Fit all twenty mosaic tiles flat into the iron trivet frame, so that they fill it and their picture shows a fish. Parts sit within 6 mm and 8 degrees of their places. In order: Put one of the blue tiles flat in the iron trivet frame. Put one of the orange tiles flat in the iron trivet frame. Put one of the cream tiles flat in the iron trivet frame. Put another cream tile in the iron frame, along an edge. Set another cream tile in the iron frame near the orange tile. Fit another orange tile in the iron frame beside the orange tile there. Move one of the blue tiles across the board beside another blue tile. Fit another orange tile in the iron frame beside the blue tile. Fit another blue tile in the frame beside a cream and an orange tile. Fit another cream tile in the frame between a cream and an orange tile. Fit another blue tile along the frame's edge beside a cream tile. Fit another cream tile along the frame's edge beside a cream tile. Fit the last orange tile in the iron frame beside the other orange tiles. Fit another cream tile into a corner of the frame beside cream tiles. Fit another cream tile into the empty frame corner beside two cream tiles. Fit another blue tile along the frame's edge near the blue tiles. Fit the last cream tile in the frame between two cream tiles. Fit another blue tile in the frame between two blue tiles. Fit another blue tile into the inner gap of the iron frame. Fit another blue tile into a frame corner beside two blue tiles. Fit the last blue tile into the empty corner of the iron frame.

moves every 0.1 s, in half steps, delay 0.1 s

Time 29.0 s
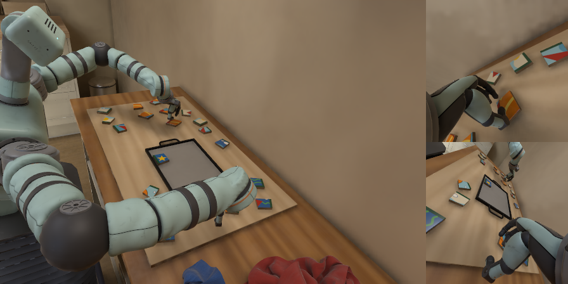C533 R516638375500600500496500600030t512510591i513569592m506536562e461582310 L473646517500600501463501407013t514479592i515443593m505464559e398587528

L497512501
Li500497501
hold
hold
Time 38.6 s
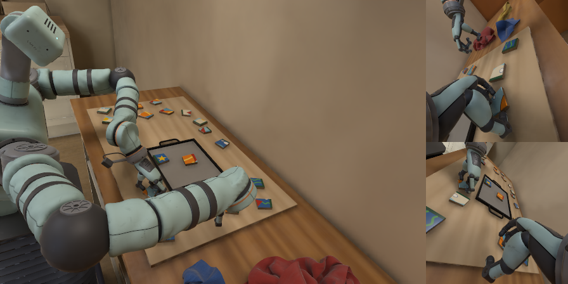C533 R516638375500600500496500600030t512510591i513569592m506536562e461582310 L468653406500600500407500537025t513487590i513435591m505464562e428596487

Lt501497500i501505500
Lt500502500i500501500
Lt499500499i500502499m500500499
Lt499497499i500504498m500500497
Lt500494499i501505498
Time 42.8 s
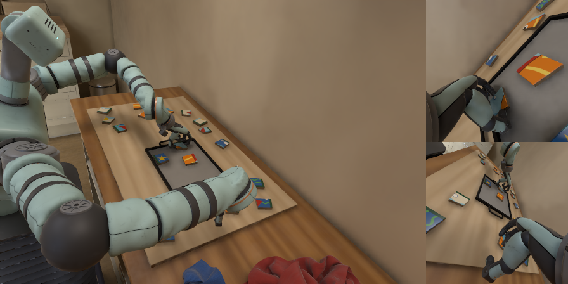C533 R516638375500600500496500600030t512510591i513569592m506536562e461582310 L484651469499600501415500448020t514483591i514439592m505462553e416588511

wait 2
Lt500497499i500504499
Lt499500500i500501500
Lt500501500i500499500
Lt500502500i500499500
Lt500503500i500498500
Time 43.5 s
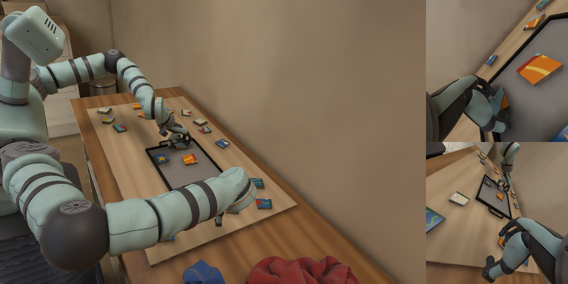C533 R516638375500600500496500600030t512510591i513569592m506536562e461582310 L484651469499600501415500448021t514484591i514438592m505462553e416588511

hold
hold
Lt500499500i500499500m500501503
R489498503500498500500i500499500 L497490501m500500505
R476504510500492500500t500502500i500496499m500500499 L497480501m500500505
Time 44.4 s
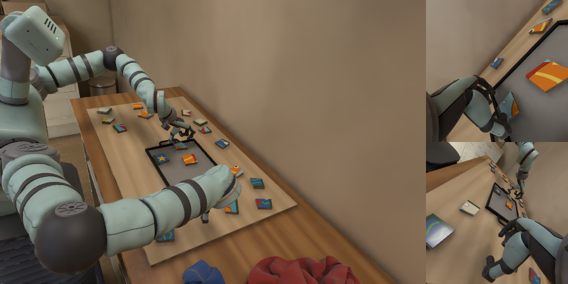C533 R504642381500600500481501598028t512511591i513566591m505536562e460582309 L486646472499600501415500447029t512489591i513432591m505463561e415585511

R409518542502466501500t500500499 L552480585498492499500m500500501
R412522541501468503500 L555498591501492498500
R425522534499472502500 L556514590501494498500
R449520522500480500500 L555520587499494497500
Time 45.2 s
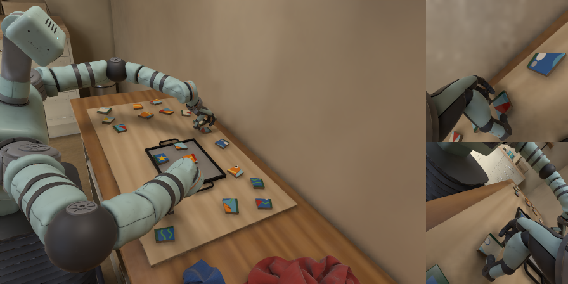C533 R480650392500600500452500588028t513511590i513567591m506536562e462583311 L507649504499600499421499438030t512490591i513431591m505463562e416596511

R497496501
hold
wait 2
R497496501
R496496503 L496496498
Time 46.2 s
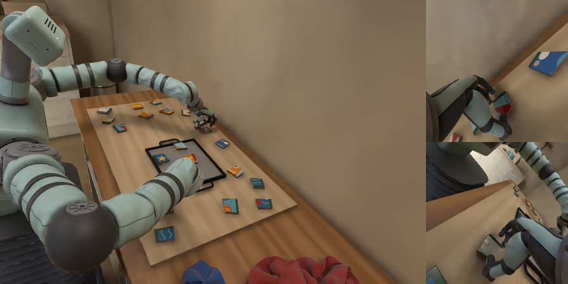C533 R480650392500600500452500588028t513511590i513567591m506536562e462583311 L508650505500600500421500438030t512490591i513431591m505463562e417597511

hold
L496506500
L496514500
L496514500
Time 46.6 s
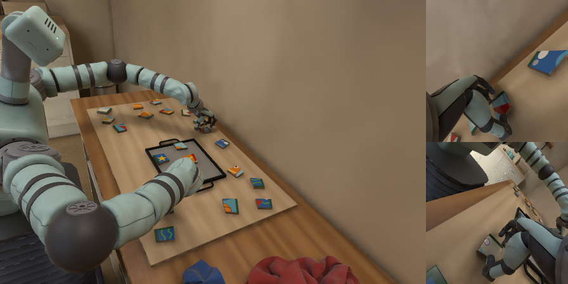C533 R480650392500600500452500588028t513511590i513567591m506536562e462583311 L508651505500600500421499438030t512490591i513431591m505463562e417597511

L497508501t500498499i500503500
L497502501t501496499i501505500
Lt501495500
Lt501495500i501505500
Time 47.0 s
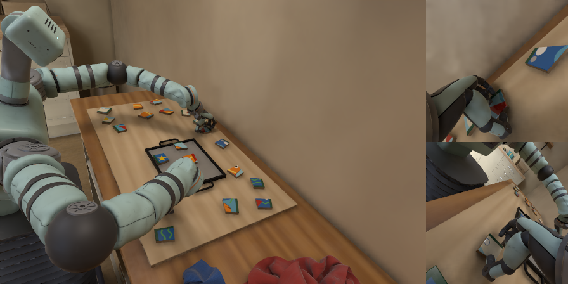C533 R480650392500600500452500588028t513511590i513567591m506536562e462583311 L508653505500600500421499438026t513488590i513434591m505463562e417599510

Lt500500501i500501500
Lt500499500i500503500m500500499
Lt500496499i500505499m500500497
Lt500494498i500506498
Lt500494499i501507498m500500497
Lt500494499m500500497
L496492500
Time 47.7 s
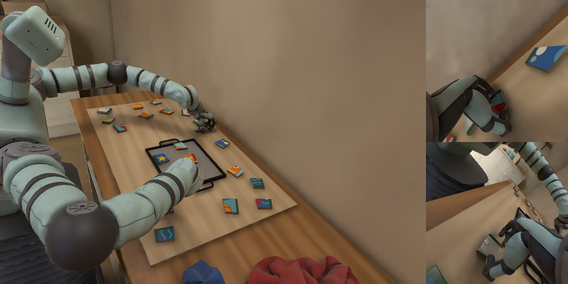C533 R480650392500600500452500588028t513511590i513567591m506536562e462583311 L508653505500600500421500438024t513486591i513436591m505463559e417599511

L496488500m500500497
L497486501
L497484501
L496478498501502498500m500500498e502488496
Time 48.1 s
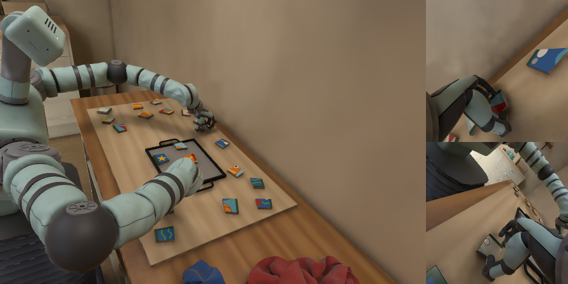C533 R480650392500600500452500588028t513511590i513567591m506536562e462583311 L508651505500600500421500438024t513486591i514436591m505463555e417598511

L496474486501508498500
R497496501 L496470470500518500500
L496470445500534500500m500499498
L494470424498546499500
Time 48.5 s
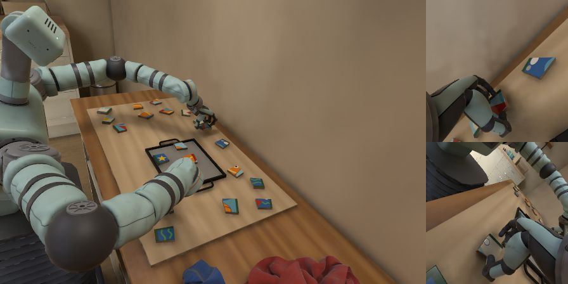C533 R480650392500600500452500588028t513511590i513567591m506536562e462583311 L508646500500600500415500447024t513486591i514436591m505463554e417595511

L495476413498552499500
L495486409500554500500
L495492409499556502500
L495496409497556501500
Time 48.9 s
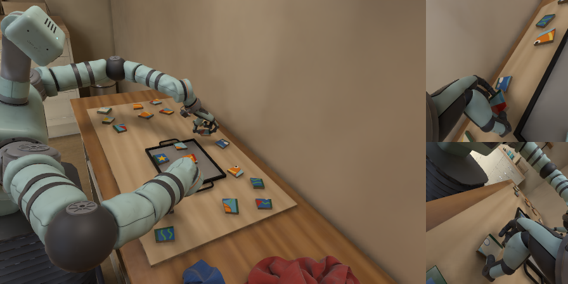C533 R480650392500600500452500588028t513511590i513567591m506536562e462583311 L507643480500600501401500484024t513486591i514436591m505462552e417594511

L495498409498554499500
L495496409498554499500
L495496409500556500500e524516461
L494496410500556500500
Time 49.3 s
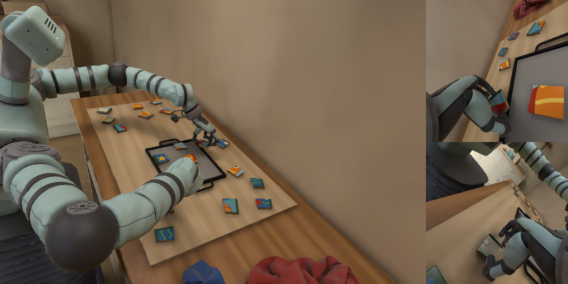C533 R480650392500600500452500588028t513511590i513567591m506536562e462583311 L507642460500600500404500527024t513486591i514436591m505462552e420598505

L494496410498554499500
L496498411498554499500
L495504413500554500500
L496510420500548500500
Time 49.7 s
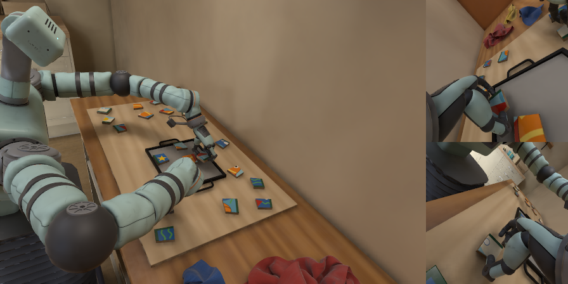C533 R480650392500600500452500588028t513511590i513567591m506536562e462583311 L507643440499600500423499564024t513486591i514436591m505462552e426602494

L496514441499536497500
L495514463499522497500
L494508485498510499500
L495500497
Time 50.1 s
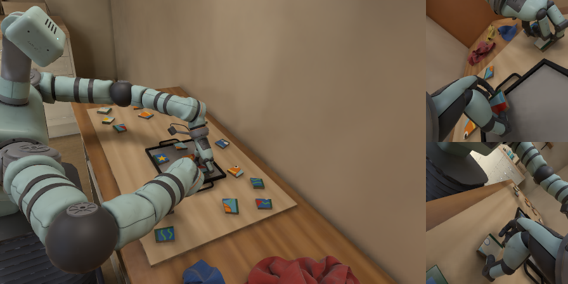C533 R480650392500600500452500588028t513511590i513567591m506536562e462583311 L507646428500600500441500580024t513486591i514436591m505462552e430606482

hold
hold
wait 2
L496496503
L495496504
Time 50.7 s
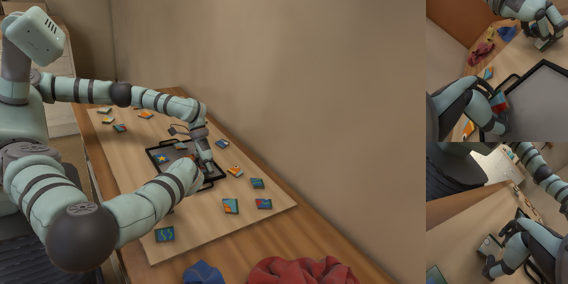C533 R480650392500600500452500588028t513511590i513567591m506536562e462583311 L507647428500600499441500581024t513486591i514436591m505462552e430607481

hold
hold
hold
L494500499492500493500
L493504501484498487500
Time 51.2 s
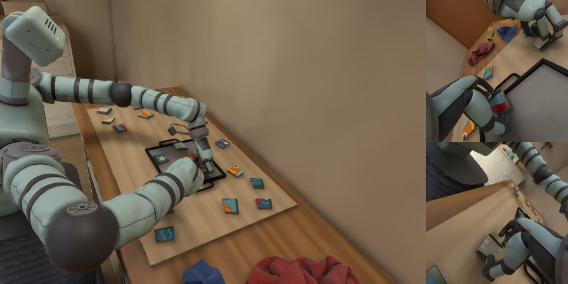C533 R480650392500600500452500588028t513511590i513567591m506536562e462583311 L507647428500600499441500581024t513486591i514436591m505462552e430607482

L492504502489498492500
L495502502495500497500
R498500499 L498504499
R496506498 L496510498
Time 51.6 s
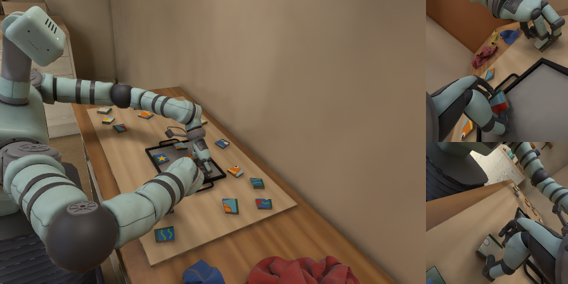C533 R480650392500600500452500588028t513511590i513567591m506536562e462583311 L506648428506600492440510580024t513486591i514436591m505462552e428611487

R496506500 L496510500
R497504501 L496504503
L496500503
R497498501
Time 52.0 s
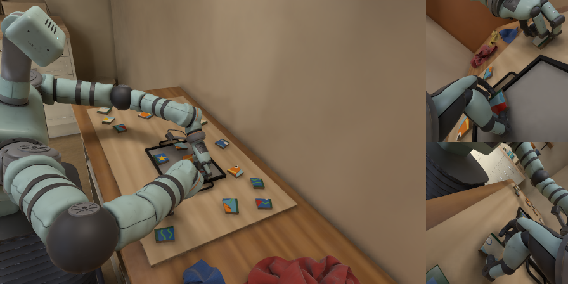C533 R480651392500600500452500588028t513511590i513567591m506536562e462584311 L506651428505599491440510580024t513486591i514436591m505462552e428613487

R497498501t500502500i500497500
Rt501505500i501495500
hold
Rt501504500i501495500
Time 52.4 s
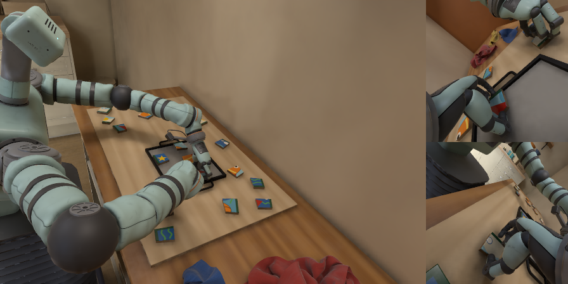C533 R480652392500600500452500588023t513514590i514564591m506536562e462584311 L506651428505599491440510580024t513486591i514436591m505462552e428613487

Rt500500501i500499500
Rt499500500i500498500m500500499
Rt499503499i500495499m500500498
Rt500505498i501494498m500500497
hold
Rt501507498i501493498m500500497
Rm500500497
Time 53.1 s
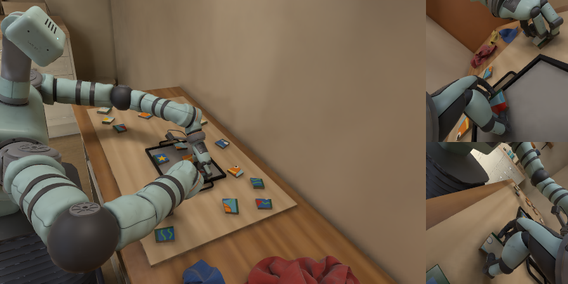C533 R480652392500600500452500588022t513514591i514563592m506536560e462584311 L506651428505599491440510580024t513486591i514436591m505462552e428613487

hold
Rm500500497
Lt501495499i500505499
Lt500498500i500502500
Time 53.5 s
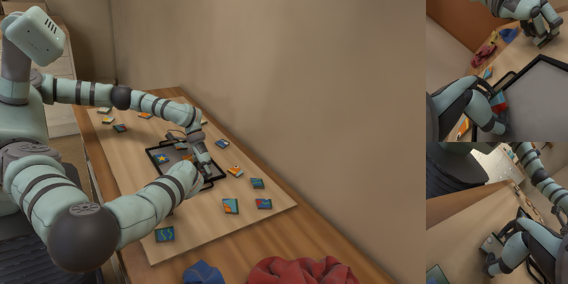C533 R480652392500600500452500588022t514515591i514563592m506536556e462584311 L506651428505599491441510580024t513486591i514436591m505462552e428613487

Rm500500498 Lt500501500i500499500
Lt499502500i500499500
Lt499502500i500498500
Rm500501499
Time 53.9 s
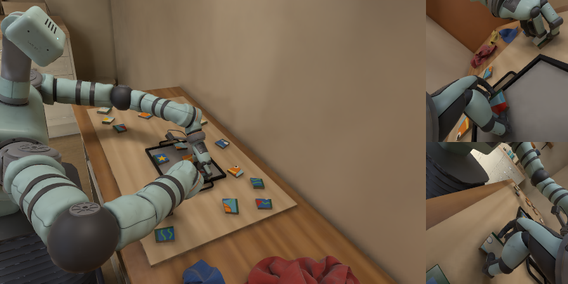C533 R480652392500600500452500588022t514515591i514563592m506536554e462584311 L506651428505599491440510580027t513488591i513434592m505462552e428613487

L496494500
R497496501 L496484500m500501504
L496474503500498500500t500502500i499498500m500502506
R497494501 L490470515500492500500i500498500m500501507
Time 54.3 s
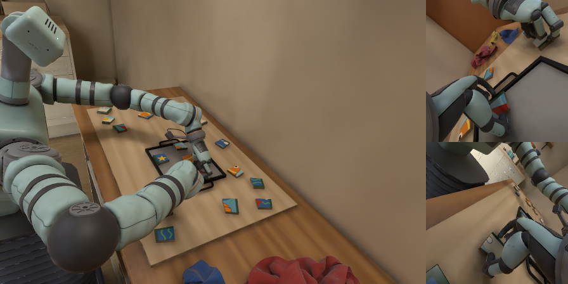C533 R480652392500600500452500588023t514515591i514563592m506537553e462584311 L506649428505599492440510580028t512488591i513433592m505463554e428612487

L477470529502482501500m500500506e487474545
R497492501 L462470552502464501500i500499500
R497492501 L449470572502450501500t501500500m500500503
R496488503 L440472581501444503500
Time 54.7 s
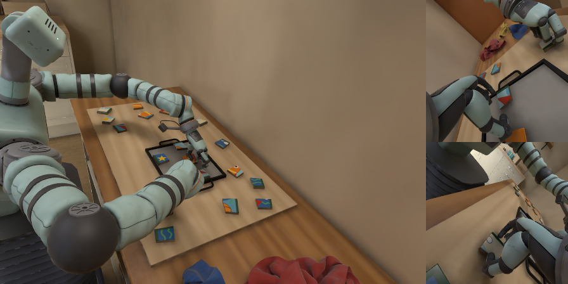C533 R480651392500600500452500588023t514515591i514563592m506537553e462584311 L501643437507600494425509566030t512490591i513432592m505463561e424606498

R498482504 L438476585501442503500
R501476514500508500500 L440484586501442503500
R507472533500520500500 L441494587500440504500
R515470560498538499500 L441496587500440504500
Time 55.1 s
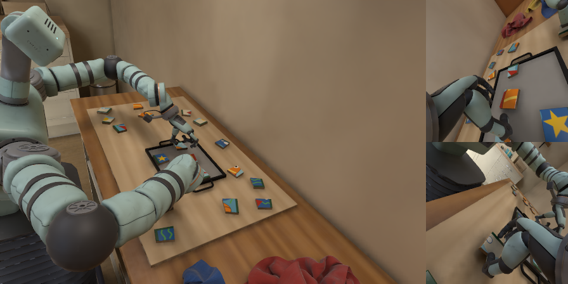C533 R480647394500600500456500590023t514515591i514563592m506537553e462583311 L488639455508600497404508527030t513490591i513431592m505464562e413596516

R520470584498552499500e537492541 L441498587501440503500
R523472595500560500500t499506499i501492498e544488553 L440498588503440504500
R525476600501562498500e549492565 L440496588502440505500
R525486600501562498500 L441496587500440504500
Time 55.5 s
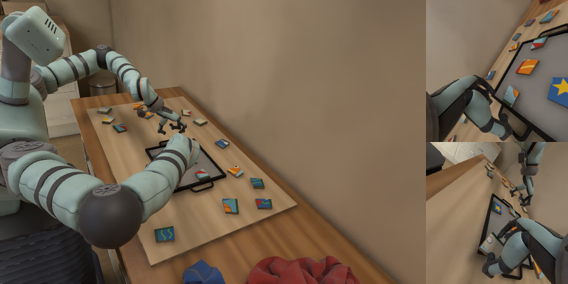C533 R486642412499600499494501600023t514515591i513563592m506537553e469582319 L475639475507600500402506482030t513490591i513431592m505464562e401589526

R525492600501562498500 L441498587501440503500
R524494602504564497500 L441498587501440503500
R524496602502564496500 L441498587500440504500
R524496602502564496500 L441496587500440504500
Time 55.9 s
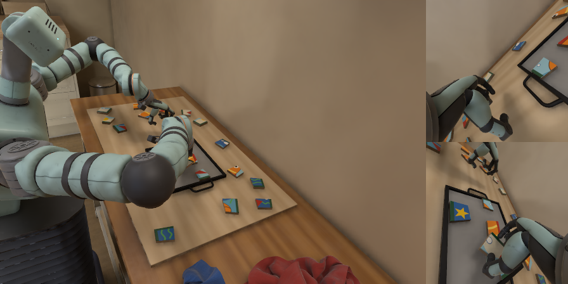C533 R492641435499600499540501591023t513514591i513563592m506537553e480580338 L462640493505600501420505441030t513490591i513431592m505464562e391584531

R525496600502564496500 L440496588500440504500
R524502598501560498500 L441496587500440504500
R522510589501556498500 L443498587501440503500
R516514566502542496500 L443502587501440503500
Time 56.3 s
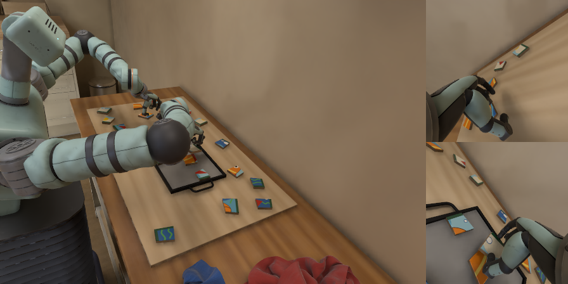C533 R498642457499600499577501564023t513514591i513563592m506537553e485578366 L450640513502600501454502411030t513490591i513431592m505464562e380579535

R508516539502526496500 L441506587498440504500
R503510515501514498500 L442514585499440502500
L443524583501440503500
L444526581499442502500
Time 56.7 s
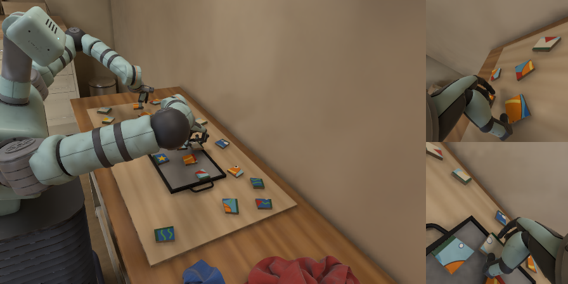C533 R500645464500600500587500549023t513514591i513563592m506537553e483579380 L437643532501600501497501400030t513490591i513431592m505464562e371578537

L449524577499446502500
L460522556499460502500
L476518532502476501500
L490506515502488501500
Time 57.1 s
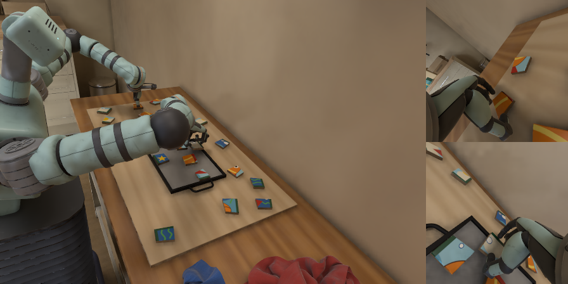C533 R500645464500600500587500549023t513514591i513563592m506537553e483579380 L428649547500600499532499405030t513490591i513431592m505464562e366580539

R499496497 L496498503
hold
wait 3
R500498496 L501498494
hold
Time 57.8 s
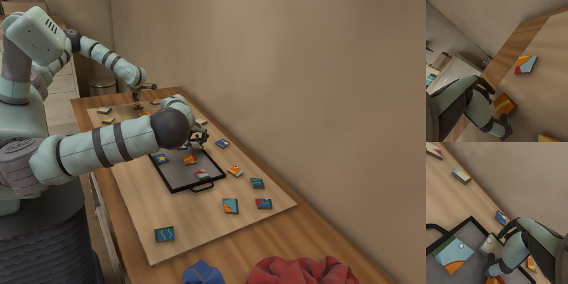C533 R500645464500600500587500549023t513514591i513563592m506537553e483579380 L427650548500600500535500406030t513490591i513431592m505464562e365580539

L500496496
hold
hold
R499502497501498498500
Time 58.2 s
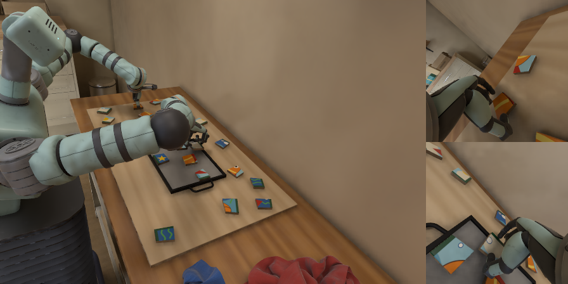C533 R500645464500600500587500549023t513514591i513563592m506537553e483579380 L427650547500600500535500406030t513490591i513431592m505464562e366580539

R502508496501496498500 L499498497
R502514496 L499506497
R500516496 L499512497
R499512497 L498512499
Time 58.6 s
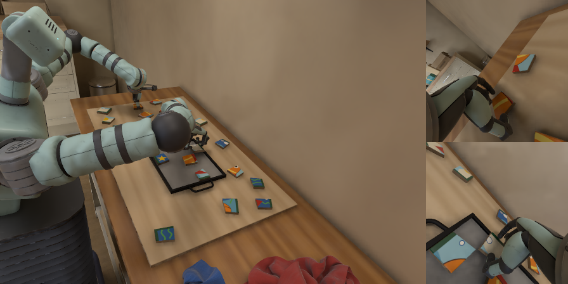C533 R500648464501600500586499551023t513514591i513563592m506537553e484581380 L427651547500600500535500406030t513490591i513431592m505464562e366581539

R498506499 L498506499
L499502497
hold
hold
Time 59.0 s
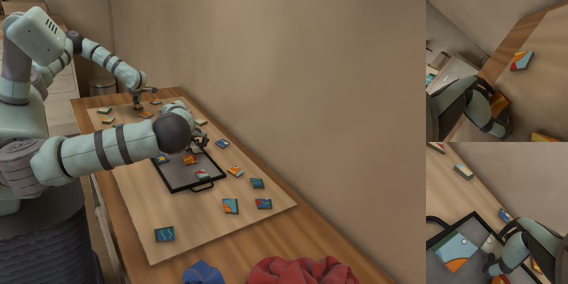C533 R500650464501600500586499551023t513514591i513563592m506537553e484582380 L427653547500600500535500406030t513490591i513431592m505464562e367582539

Lt500498500i500503500
Lt500496500i500505500
Lt500495500
Lt501495500i501505500
Lt500499500i500501500
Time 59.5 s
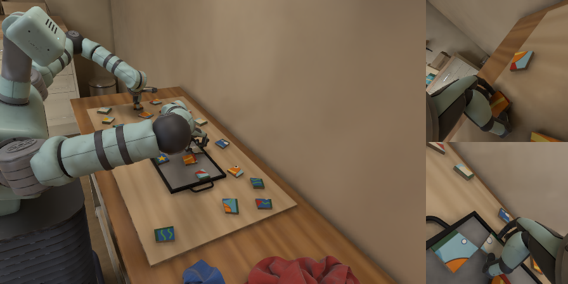C533 R500650464501600500586499551023t513514591i513563592m506537553e484582380 L427653547500600500535500406024t513487591i513435592m505464562e367582539

Lt500499499i500503499m500500499
Lt500496499i501505498m500500497
Lt500494499i501506498
Lm500500497
Lt501493499i501506499m500500497
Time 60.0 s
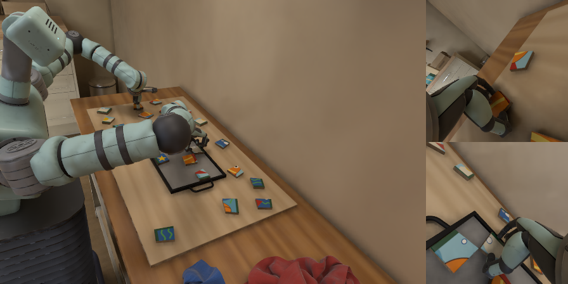C533 R500650464501600500586499551023t513514591i513563592m506537553e484582380 L427653547500600500535500406024t513486591i514437591m505463560e367582539

hold
Lm500500497
Li501507498
Rt499505498i501494498
Rt500502499i501498499 Lm500500498
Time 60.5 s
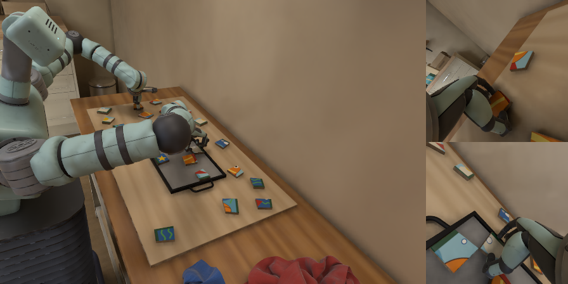C533 R500650464501600500586499551023t513514591i513563592m506537553e484582380 L427653547500600500535500406023t514486591i514436591m505463556e367582539

Rt500499500i500501500
Rt500498500i500501500
Rt499497500i499503500 Lm500499498
Rt500499500m500499503
